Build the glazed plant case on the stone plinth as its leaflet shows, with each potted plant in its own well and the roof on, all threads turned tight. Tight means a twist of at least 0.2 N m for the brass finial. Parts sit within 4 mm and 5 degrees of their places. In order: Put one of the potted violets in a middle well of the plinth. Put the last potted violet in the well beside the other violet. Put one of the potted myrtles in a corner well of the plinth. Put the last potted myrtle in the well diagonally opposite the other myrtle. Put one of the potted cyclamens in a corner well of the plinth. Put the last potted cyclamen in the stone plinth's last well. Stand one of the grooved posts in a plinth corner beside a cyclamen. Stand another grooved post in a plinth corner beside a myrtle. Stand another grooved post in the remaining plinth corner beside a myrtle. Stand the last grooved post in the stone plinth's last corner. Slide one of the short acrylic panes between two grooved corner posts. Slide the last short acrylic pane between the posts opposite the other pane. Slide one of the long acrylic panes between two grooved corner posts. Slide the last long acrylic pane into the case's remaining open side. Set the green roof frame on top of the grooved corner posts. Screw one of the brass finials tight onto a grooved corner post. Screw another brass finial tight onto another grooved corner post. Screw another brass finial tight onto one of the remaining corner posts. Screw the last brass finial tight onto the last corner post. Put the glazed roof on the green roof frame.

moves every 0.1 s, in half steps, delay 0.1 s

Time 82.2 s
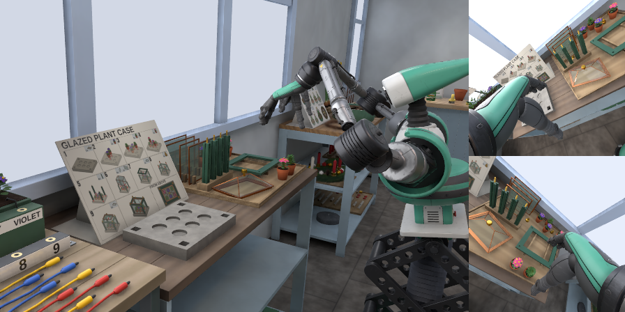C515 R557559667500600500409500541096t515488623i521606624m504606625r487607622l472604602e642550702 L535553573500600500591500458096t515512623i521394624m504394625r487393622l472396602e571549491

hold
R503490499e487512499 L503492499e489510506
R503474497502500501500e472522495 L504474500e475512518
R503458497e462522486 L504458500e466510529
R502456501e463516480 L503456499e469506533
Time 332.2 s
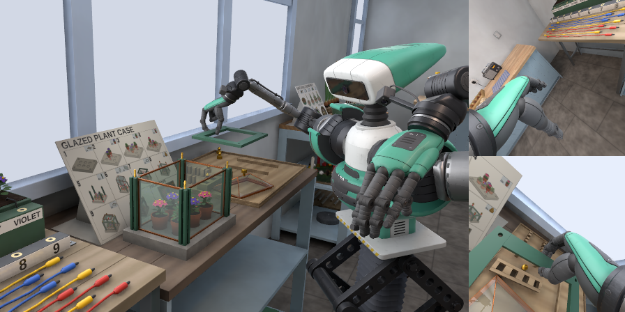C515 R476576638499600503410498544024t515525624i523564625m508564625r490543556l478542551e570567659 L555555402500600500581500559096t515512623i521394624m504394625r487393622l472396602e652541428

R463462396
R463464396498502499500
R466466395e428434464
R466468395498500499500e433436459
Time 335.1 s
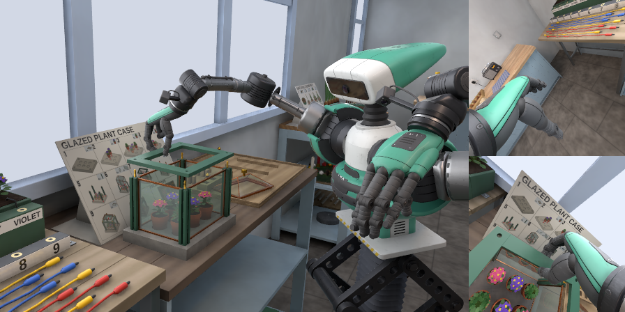C515 R445573546501600501411500546023t516525625i524563625m510563624r490543556l478542551e516533605 L555555402500600500581500559096t515512623i521394624m504394625r487393622l472396602e652541428

R502512501500506500500
R502512501502506501500
R502514501t506542481i498484494m495479489
R500514500500502500500
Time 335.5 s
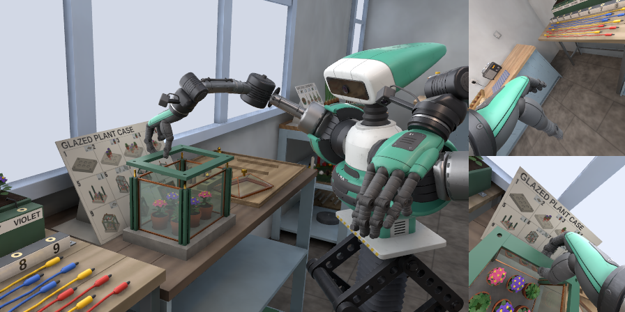C515 R445575546500600502413500549023t516525625i524563625m510563624r490543556l478542551e516534605 L555555402500600500581500559096t515512623i521394624m504394625r487393622l472396602e652541428

R499510502m493478489
hold
Ri497485495
hold
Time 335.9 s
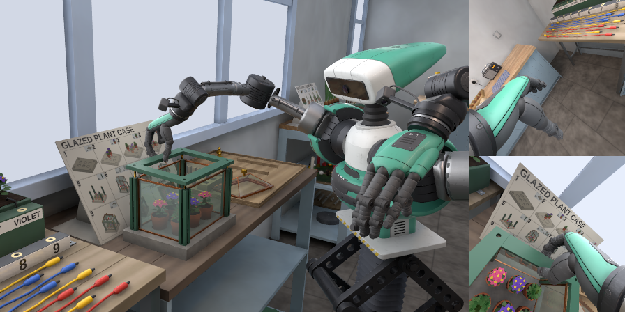C515 R445577546500600502413499549023t516524625i525563625m511563624r490543556l478542551e515534605 L555555402500600500581500559096t515512623i521394624m504394625r487393622l472396602e652541428

hold
R502502501
R502506501
R502510501
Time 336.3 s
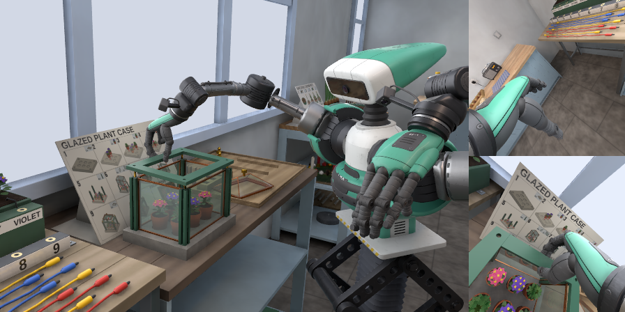C515 R445578546500600502413499549024t516525625i525563625m511563624r490543556l478542551e515534605 L555555402500600500581500559096t515512623i521394624m504394625r487393622l472396602e652541428

R502510501
R502512501t506542480i497486495
R502512501
R500512500
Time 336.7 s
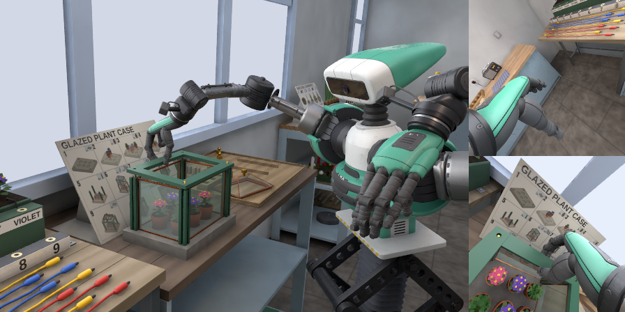C515 R446580546500600502413499549024t517525625i526563625m511563624r490543556l478542551e515535606 L555555402500600500581500559096t515512623i521394624m504394625r487393622l472396602e652541428

R500510500
R500510500
R502510501
R500508500
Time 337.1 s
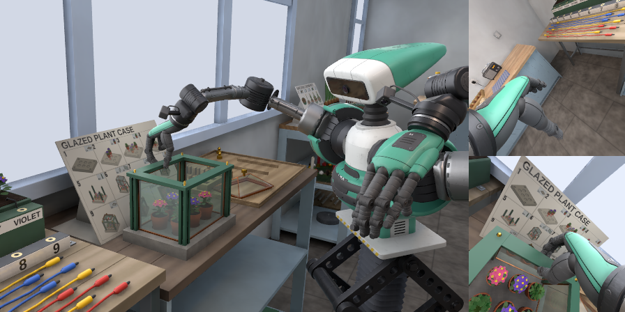C515 R446583546500600502413499549023t517525624i526563625m511564625r490543556l478542551e515536606 L555555402500600500581500559096t515512623i521394624m504394625r487393622l472396602e652541428

R500504500
hold
R500498500
hold
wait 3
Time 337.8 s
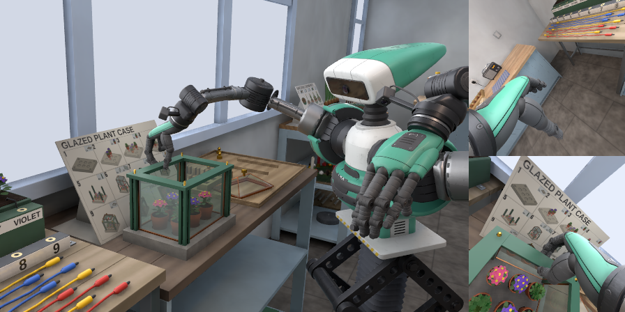C515 R446583546501600502413500549023t517525624i526564625m511564625r490543556l478542551e515537606 L555555402500600500581500559096t515512623i521394624m504394625r487393622l472396602e652541428

hold
Rt504525492i498492497m495485493
R500496500t500502500i500499500m499499500
Rt500499500i500501500m501501500
Rt500499500i500501500m501501500
Rt500499500i500502500m501501500
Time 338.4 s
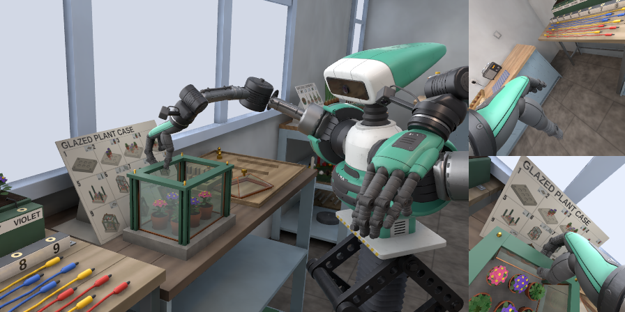C515 R446583546500600502413500549027t517523625i526565625m511565625r490543556l478542551e515537606 L555555402500600500581500559096t515512623i521394624m504394625r487393622l472396602e652541428

Rt500499500i500503500m501502500
Rt500495499i500507500m500508499r500499502l500499501
Rt499497500m497507500r500498506l501498505
Rt499499500i499504500r500499504l500499503
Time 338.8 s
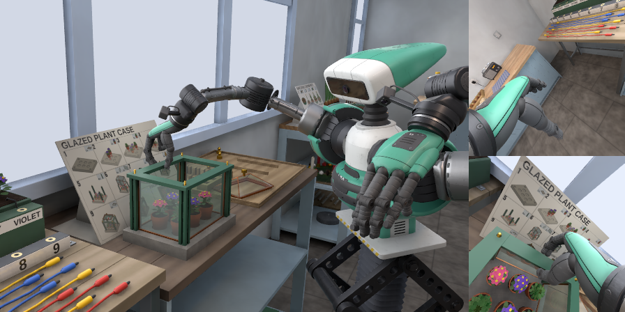C515 R446583546500600502413500549036t516519624i526570625m511571625r490542557l478541552e515537606 L555555402500600500581500559096t515512623i521394624m504394625r487393622l472396602e652541428

R502488501t499501500i498502500m496501500r501497504l501498504
R502470501r500498504l501498503
R501448503
R500432504500498500500r500500502l500500502
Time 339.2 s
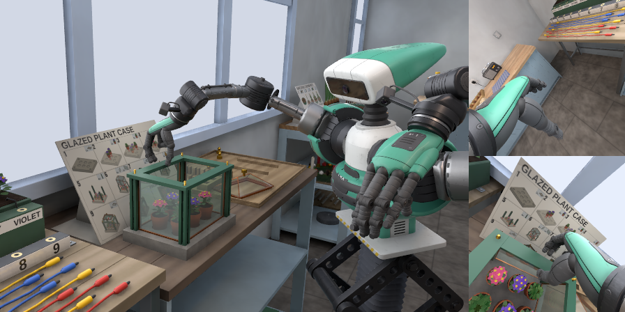C515 R446579547500600502413500549039t515520624i524573625m507573625r490539563l479538557e515536606 L555555402500600500581500559096t515512623i521394624m504394625r487393622l472396602e652541428

R503434514500496500500r500501502
R505452530500492500500
R506478554500484500500l500501501e523492555
R508500579500476500500e532506585
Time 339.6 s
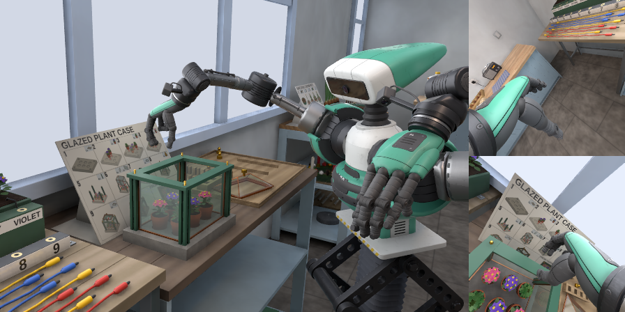C515 R446568550500600502411499546039t515520624i524573625m507573625r490540565l478539559e517533607 L556555402500600500581500559096t515512623i521394624m504394625r487393622l472396602e652541428

R511514598500472500500
R514522608500470500500
R513522603500470500500
R512518590500472500500t500501500
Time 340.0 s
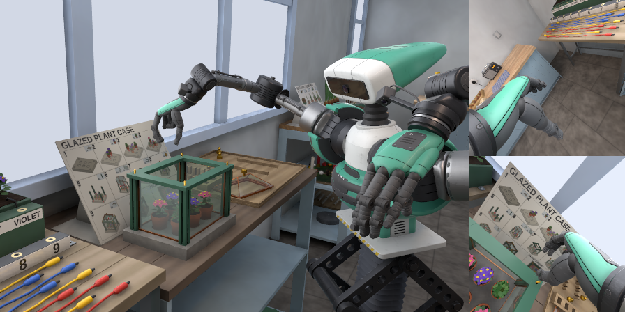C515 R448571570500600502404499527039t515520624i524573625m507573625r490540566l478539560e525536626 L555555402500600500581500559096t515512623i521394624m504394625r487393622l472396602e652541428

R509516567501478498500
R504514543501488498500
R502512520500494500500
R501506507500498500500
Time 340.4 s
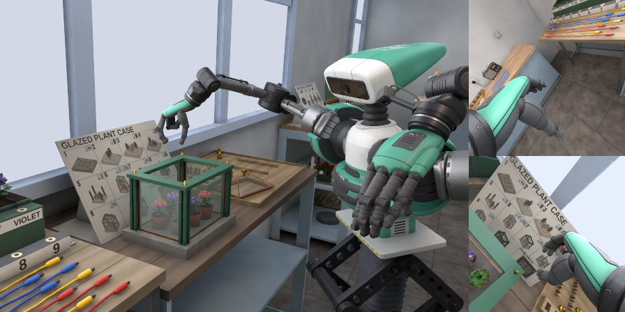C515 R450574582500600502401499515038t516520624i524573625m507573625r490540566l478539560e533543638 L556555402500600500581500559096t515512623i521394624m504394625r487393622l472396602e652541428

hold
R500498500
hold
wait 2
B499498500
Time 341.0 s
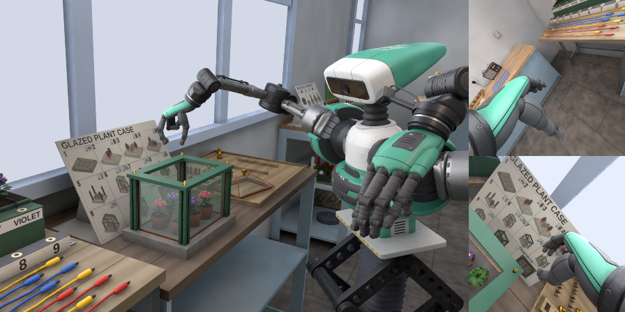C515 R450574583500600502401500514038t516520624i524573625m507573625r490540566l478539560e533544639 L555555402500600500581500559096t515512623i521394624m504394625r487393622l472396602e652541428

B494492500
B488484500
B482476500
B477469500
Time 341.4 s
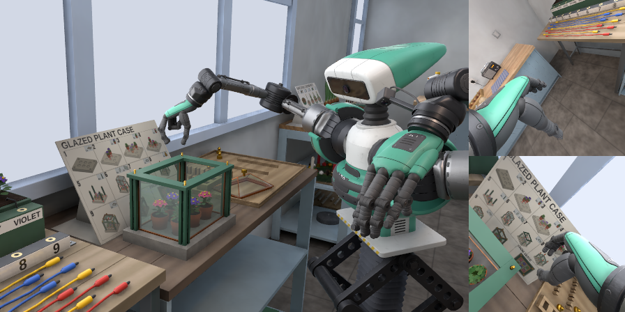C515 R452574586500600503401500514038t516520624i524573625m507573625r490540566l478539560e535544643 L557556406500600500581500559096t515512623i521394624m504394625r487393622l472396602e654541432

B473463500
B471460500
B470459499
B470460499
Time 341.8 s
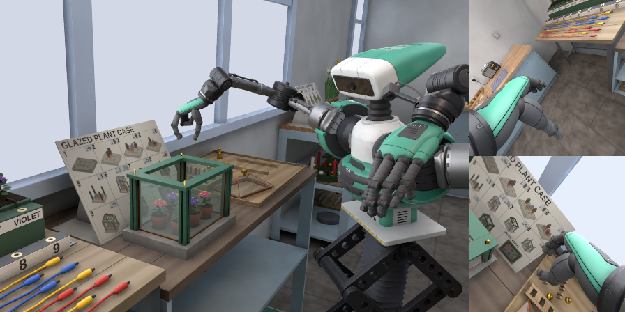C515 R460574604500600502401500514038t516520624i524573625m507573625r490540566l478539560e542544658 L565555423500600500581500559096t515512623i521394624m504394625r487393622l472396602e661541447

B472462500
B476467500
B481474500
B487483500
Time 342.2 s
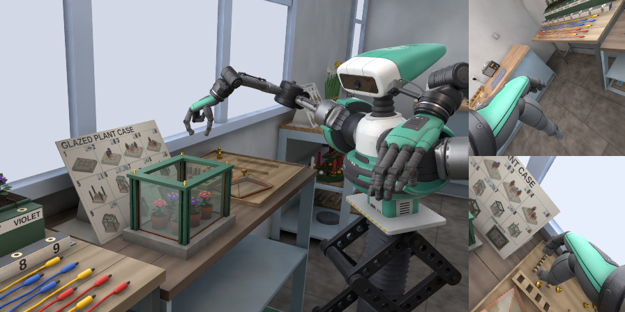C515 R468574621500600502401499514038t516520624i524573625m507573625r490540566l478539560e550544675 L573555440500600500581501559096t515512623i521394624m504394625r487393622l472396602e669541464

B494491500
hold
hold
hold
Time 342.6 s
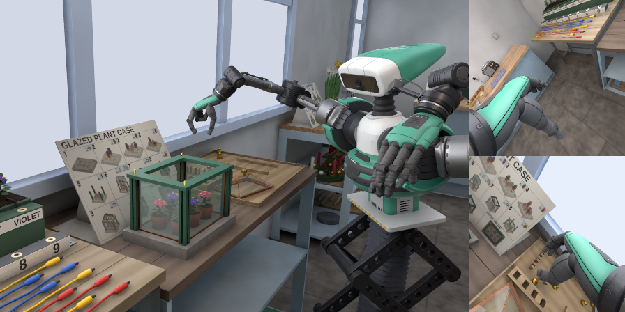C515 R469574624500600502401500514038t516520624i524573625m507573625r490540566l478539560e553544681 L574555443500600500581500559096t515512623i521394624m504394625r487393622l472396602e671541469

hold
hold
hold
hold
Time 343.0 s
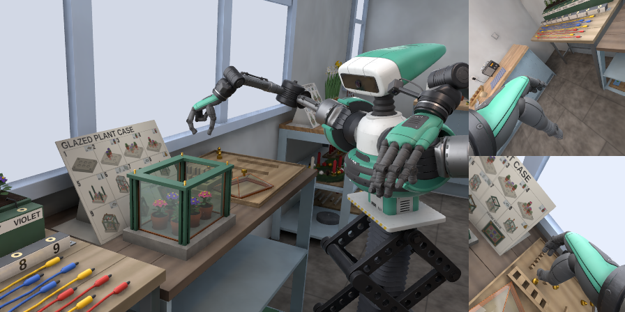C515 R469574624500600502401500514038t516520624i524573625m507573625r490540566l478539560e552544681 L574555443500600500581500559096t515512623i521394624m504394625r487393622l472396602e671541469

R500482500t499501500i500498500m500499500
R501468503t500503500
R503470514t500510498i499495499m500496499r500500498l501500498
R504488528t500502500i500499500m500499500r500500501l501500500
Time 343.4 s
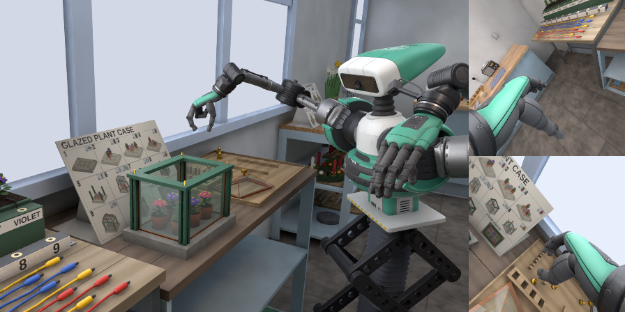C515 R469570624500600502401500514034t515523624i524572625m507572625r490540566l478539559e552543680 L574555443500600500581500559096t515512623i521394624m504394625r487393622l472396602e671541469

R505510550500502500500t500498501r500500501
R508526570500504500500l500500501
R511540589500504500500
R512544600500504500500t500499500
